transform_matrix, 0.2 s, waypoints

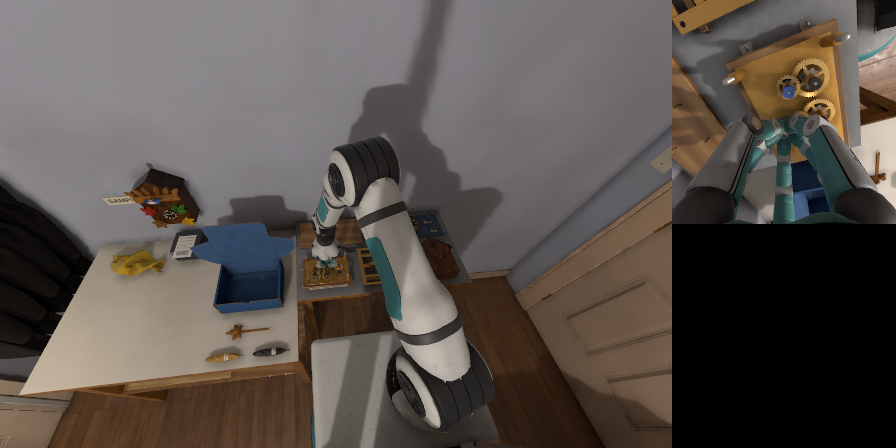R 530 159 944, 0 0 -100, -29 96 0, 7, tips 0 -11 145, 10 -3 146, 7 10 146, -7 10 146, -12 -3 146. Base. Camera 18 180 1829, 62 -7 -78, -11 -99 0
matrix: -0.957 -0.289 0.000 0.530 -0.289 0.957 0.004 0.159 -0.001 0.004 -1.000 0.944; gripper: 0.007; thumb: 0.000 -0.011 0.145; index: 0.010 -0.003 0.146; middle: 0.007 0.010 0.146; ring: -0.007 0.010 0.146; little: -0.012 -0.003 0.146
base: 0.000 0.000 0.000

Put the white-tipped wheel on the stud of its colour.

matrix: -0.957 -0.289 0.000 0.530 -0.289 0.957 0.004 0.159 -0.001 0.004 -1.000 0.943; gripper: 0.008; index: 0.011 -0.003 0.145; middle: 0.007 0.009 0.145; little: -0.011 -0.004 0.145
